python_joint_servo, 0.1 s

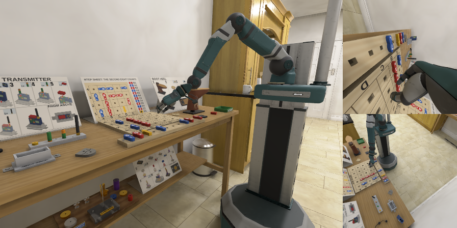R joints 43 48 104 -26 -57, 527 -456 65, 0 -68 -73, 100 -1 1, 13, tips 15 27 124, 16 66 126, 7 43 73. Torso joints 672. Base. Camera 1187 214 250, -73 -66 -21, -67 74 1
arm.servo_j([0.743, 0.832, 1.808, -0.457, -0.990])
arm.gripper.move(0.013)
arm.move_thumb(0.015, 0.027, 0.124)
arm.move_index(0.016, 0.066, 0.126)
arm.move_middle(0.007, 0.043, 0.073)
torso.move(0.672)
base.move(0.000, 0.000, 0.000)

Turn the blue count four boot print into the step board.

arm.servo_j([0.729, 0.751, 1.993, -0.537, -0.967])
arm.move_thumb(0.016, 0.028, 0.124)
arm.move_index(0.016, 0.066, 0.125)
arm.move_middle(0.007, 0.043, 0.074)
